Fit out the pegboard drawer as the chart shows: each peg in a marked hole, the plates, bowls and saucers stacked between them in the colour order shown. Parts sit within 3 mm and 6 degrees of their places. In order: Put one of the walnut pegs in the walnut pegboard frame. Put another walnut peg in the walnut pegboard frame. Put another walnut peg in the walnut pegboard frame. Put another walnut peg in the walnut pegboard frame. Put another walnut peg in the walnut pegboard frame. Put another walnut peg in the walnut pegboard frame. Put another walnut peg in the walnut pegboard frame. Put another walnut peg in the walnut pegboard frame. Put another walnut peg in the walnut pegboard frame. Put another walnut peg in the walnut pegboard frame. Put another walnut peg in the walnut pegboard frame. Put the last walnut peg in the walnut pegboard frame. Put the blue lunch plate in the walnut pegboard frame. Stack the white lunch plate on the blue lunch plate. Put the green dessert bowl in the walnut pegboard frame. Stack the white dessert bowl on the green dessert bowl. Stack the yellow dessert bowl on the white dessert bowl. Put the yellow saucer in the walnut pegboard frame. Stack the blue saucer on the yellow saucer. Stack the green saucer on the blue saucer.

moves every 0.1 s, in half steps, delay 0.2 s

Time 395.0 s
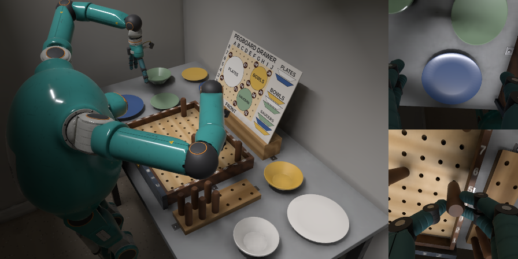C538 R512709485500600499570499429015t500484645i512516646m488516646e501654412 L433702609500600500550499413126t500575645i512426647m488426647e361637627

hold
hold
R502502499
R504504499
R504506499
R502508499
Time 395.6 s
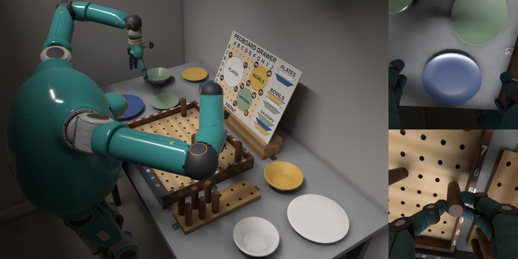C538 R512710485500600500570500429015t500484645i512516646m488516646e501655412 L433702609500600500550499413126t500575645i512426647m488426647e361637626

R500510500
R500512500
R499512498
R500510500
R500510500
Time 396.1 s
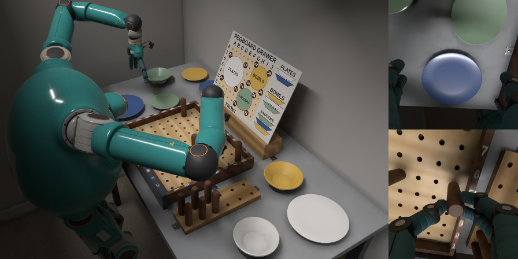C538 R512713485500600500570500429015t500484645i512516646m488516646e501656412 L433702609500600500550499413126t500575645i512426647m488426647e361637626

R500510500
R500510500
R500508500
R500508500
R500508500
